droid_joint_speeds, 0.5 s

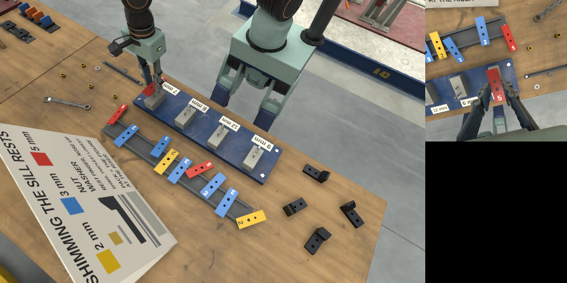R joints 19 21 -12 115 6 45 -34, 409 -206 119, 1 0 -100, 0 -100 0, 29. Torso joints 381. Base. Camera 752 194 689, -43 -20 -88, -55 83 8

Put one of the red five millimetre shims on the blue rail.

[0.01, 0.00, 0.00, 0.02, 0.00, -0.02, -0.01, 0.83, 0.000, 0.000, 0.000, 0.000]
